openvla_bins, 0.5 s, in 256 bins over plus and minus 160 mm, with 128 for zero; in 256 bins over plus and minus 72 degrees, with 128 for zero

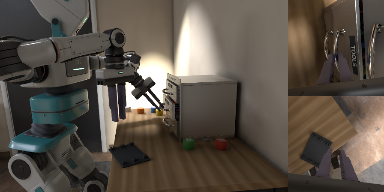R -86 71 717, 4 98 20, -67 18 -72, 22. L 88 62 1121, 65 73 19, 76 -65 -7, 13. Base. Camera 417, -4 -98 -20

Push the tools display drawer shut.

128 128 128 128 128 128 44 142 128 129 129 129 123 0 128 128 128
